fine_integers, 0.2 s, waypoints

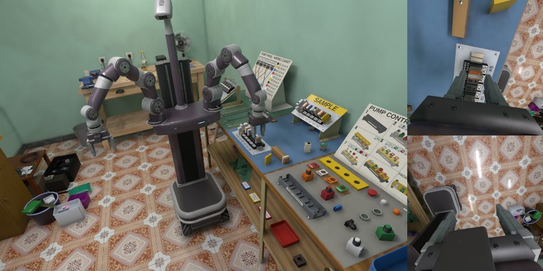R 241 -496 140, 0 0 -100, 0 -100 0, 94. L 392 327 87, 1 0 -100, -1 -100 0, 43. Base. Camera 1386 -256 776, -83 22 -51, 31 94 -10
24101,-49648,13954,-31405,-1,40,9400,39166,32673,8660,31371,-151,147,4291,0,0,0

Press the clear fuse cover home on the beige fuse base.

24088,-49656,13947,-31409,-2,15,9400,37847,32610,11595,31357,-151,96,4291,-15,2,0
